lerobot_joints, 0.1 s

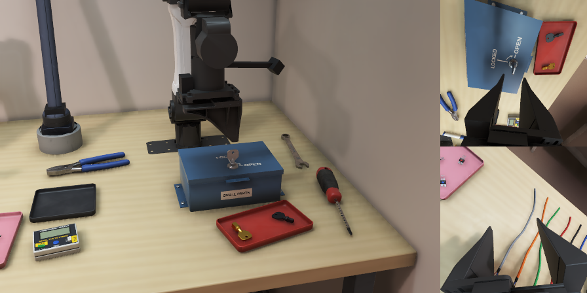R joints -27 -48 155 35 65 112, 304 -302 909, 69 12 -72, 58 -68 45, 75. L joints 0 -4 104 77 90 -88, 323 342 939, 5 -1 -100, 100 3 5, 31. Camera 1082 146 1283, -88 20 -43, 22 97 0
{"right_j1.pos": -26.7, "right_j2.pos": -47.9, "right_j3.pos": 155.3, "right_j4.pos": 34.6, "right_j5.pos": 65.4, "right_j6.pos": 112.2, "right_grip.pos": 100, "left_j1.pos": 0.2, "left_j2.pos": -4.2, "left_j3.pos": 104.5, "left_j4.pos": 77.0, "left_j5.pos": 89.7, "left_j6.pos": -87.8, "left_grip.pos": 41}

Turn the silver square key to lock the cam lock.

{"right_j1.pos": -26.7, "right_j2.pos": -47.9, "right_j3.pos": 155.3, "right_j4.pos": 34.6, "right_j5.pos": 65.4, "right_j6.pos": 112.2, "right_grip.pos": 100, "left_j1.pos": 0.4, "left_j2.pos": -3.0, "left_j3.pos": 106.7, "left_j4.pos": 74.7, "left_j5.pos": 90.4, "left_j6.pos": -88.4, "left_grip.pos": 31}
